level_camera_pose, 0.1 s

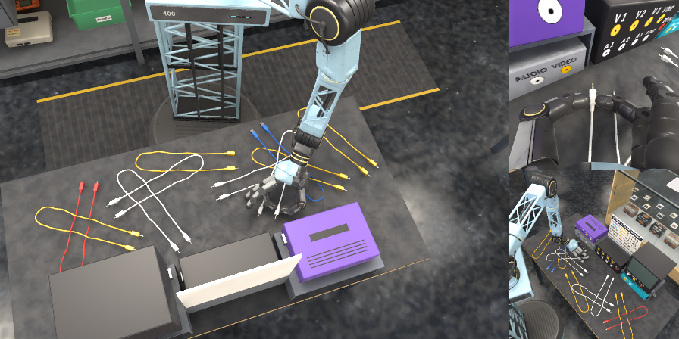R 152 1333 452, -33 63 -70, -94 -15 30, 7, tips 0 -18 157, 30 93 177, 0 12 160, -30 104 172. Base. Camera 1374, 5 91 41, 100 -6 0
R538833363467563430406485530007t500500500i500500500m500500500r500500500 B500500500

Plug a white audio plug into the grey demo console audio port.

R539832364467563430406485530000t500509496i500501499m500484491r500498501
